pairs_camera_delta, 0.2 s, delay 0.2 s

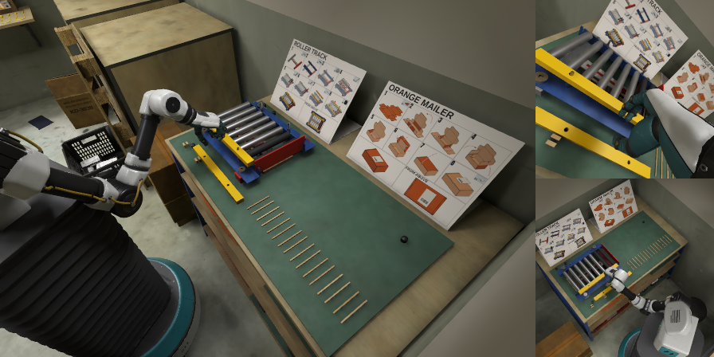R -195 -136 980, 7 68 73, 82 -45 34, 34, tips 15 22 124, 24 72 126, 6 71 125, -10 40 66, -21 40 59. Base. Camera 757, -6 -68 -73

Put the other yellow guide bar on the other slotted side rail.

position x=-9 y=+21 z=-16 rotation rx=-0.6 ry=-0.3 rz=-0.2 grip=-1 thumb thumb_x=+0 thumb_y=-1 thumb_z=+0 index index_x=+0 index_y=+0 index_z=+0 middle middle_x=+0 middle_y=+0 middle_z=+0 ring ring_x=+0 ring_y=+0 ring_z=+0 little little_x=+1 little_y=+0 little_z=+0 | base forward=+0 left=+0 turn_left=+0.0
